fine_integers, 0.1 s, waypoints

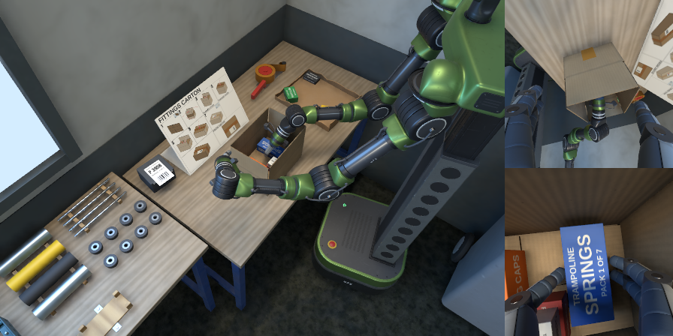R 562 62 40, 28 -16 -95, -27 -96 9, 63, tips 0 -42 145, 12 38 147, -12 38 147. L 586 356 251, -13 -62 -78, 84 -49 25, 126, tips 0 75 146, 12 -74 147, -12 -74 146. Base. Camera 246 1070 1368, 22 -54 -82, -92 -39 1
56160,6242,4017,29538,-3940,4528,6303,0,-4180,14510,1151,3826,14721,-1152,3839,14704,58642,35583,25057,22654,11796,-5723,12610,0,7516,14557,1152,-7410,14654,-1151,-7409,14638,0,0,0

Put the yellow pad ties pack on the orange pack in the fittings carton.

56175,6223,10297,29534,-3938,4517,6214,0,-4041,14510,1151,3950,14720,-1152,3962,14702,58642,35597,25067,22713,11696,-5674,12610,0,7511,14561,1152,-7401,14661,-1152,-7401,14645,24,-57,3
